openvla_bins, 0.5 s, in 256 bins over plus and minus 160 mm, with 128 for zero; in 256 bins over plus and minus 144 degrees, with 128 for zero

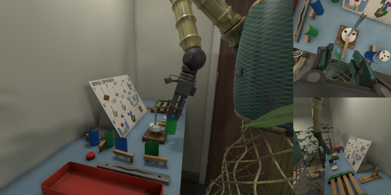R 118 64 615, -29 92 27, 26 -19 95, 58. Base. Camera 344, 0 -97 -23

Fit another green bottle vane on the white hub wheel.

107 127 129 128 128 128 132 107 128 128
